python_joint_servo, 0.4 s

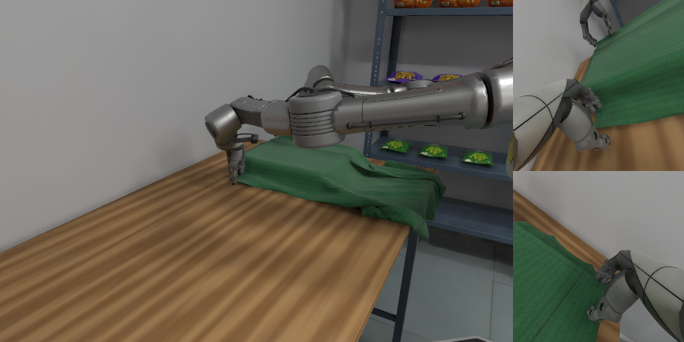R joints 62 33 -52 79 38 -70 49, 824 -147 86, 3 0 -100, 100 6 3, 56, tips 13 15 134, 25 87 135, 6 87 135, -11 88 131. L joints 72 39 -70 58 109 -48 -41, 814 160 27, 4 -7 -100, -47 88 -8, 54, tips 13 -16 134, 25 -86 135, 6 -86 135, -11 -87 131. Torso joints 659. Base. Camera 119 1051 475, 53 -76 -36, -82 -57 0
right.servo_j([1.076, 0.584, -0.903, 1.377, 0.666, -1.228, 0.863])
right.gripper.move(0.056)
right.move_thumb(0.013, 0.015, 0.134)
right.move_index(0.025, 0.087, 0.135)
right.move_middle(0.006, 0.087, 0.135)
right.move_ring(-0.011, 0.088, 0.131)
left.servo_j([1.262, 0.680, -1.222, 1.016, 1.909, -0.836, -0.709])
left.gripper.move(0.054)
left.move_thumb(0.013, -0.016, 0.134)
left.move_index(0.025, -0.086, 0.135)
left.move_middle(0.006, -0.086, 0.135)
left.move_ring(-0.011, -0.087, 0.131)
torso.move(0.659)
base.move(0.000, 0.000, 0.000)

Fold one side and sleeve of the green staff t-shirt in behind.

right.servo_j([1.075, 0.577, -0.907, 1.361, 0.671, -1.224, 0.856])
right.move_index(0.025, 0.087, 0.136)
right.move_middle(0.006, 0.088, 0.135)
left.servo_j([1.260, 0.669, -1.231, 1.007, 1.895, -0.846, -0.713])
left.move_index(0.025, -0.087, 0.135)
left.move_middle(0.006, -0.085, 0.135)
